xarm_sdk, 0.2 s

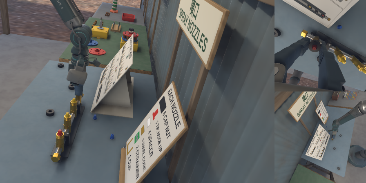R 639 -159 914, 0 -1 -100, -3 -100 1, 32. Base. Camera 580 -1077 1460, 29 83 -48, 96 -24 16
arm.set_servo_cartesian([639.0, -159.0, 914.3, 179.3, 0.1, -1.8])
arm.set_gripper_position(304)
base.move(0.0, 0.0, 0.0)

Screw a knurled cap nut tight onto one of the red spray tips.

arm.set_servo_cartesian([639.9, -158.5, 915.8, 179.4, 0.0, -2.2])
arm.set_gripper_position(406)
base.move(-0.2, 0.0, 0.0)
